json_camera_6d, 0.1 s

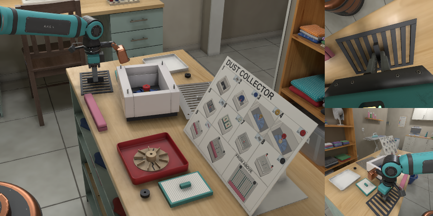R -288 -130 1602, -1 84 54, -21 -53 82, 11. Camera 775, 1 -84 -54
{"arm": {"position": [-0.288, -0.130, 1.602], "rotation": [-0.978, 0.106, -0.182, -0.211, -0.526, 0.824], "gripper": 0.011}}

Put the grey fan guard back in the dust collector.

{"arm": {"position": [-0.288, -0.144, 1.594], "rotation": [-0.978, 0.107, -0.182, -0.211, -0.527, 0.824], "gripper": 0.000}}
